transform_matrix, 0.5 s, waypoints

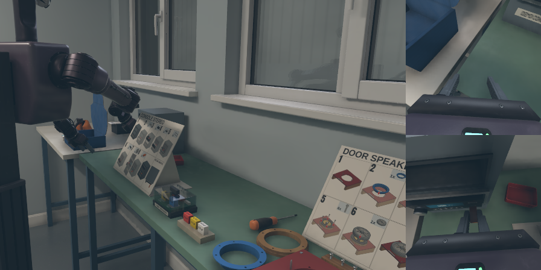R 687 -26 116, 57 -34 -75, -52 -86 0, 17. L 551 236 33, 66 -8 -75, -12 -99 1, 65. Base. Camera -796 -1097 498, 88 42 -20, 44 -90 2
right matrix: 0.642 -0.515 0.568 0.687 -0.383 -0.857 -0.345 -0.026 0.664 0.003 -0.747 0.116; gripper: 0.017
left matrix: 0.741 -0.116 0.662 0.551 -0.083 -0.993 -0.081 0.236 0.667 0.005 -0.745 0.033; gripper: 0.065
base: 0.000 0.000 0.000

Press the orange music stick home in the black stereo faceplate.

right matrix: 0.636 -0.517 0.573 0.695 -0.383 -0.856 -0.348 -0.031 0.671 0.002 -0.742 0.116; gripper: 0.000
left matrix: 0.742 -0.116 0.661 0.552 -0.084 -0.993 -0.081 0.236 0.665 0.005 -0.746 0.033
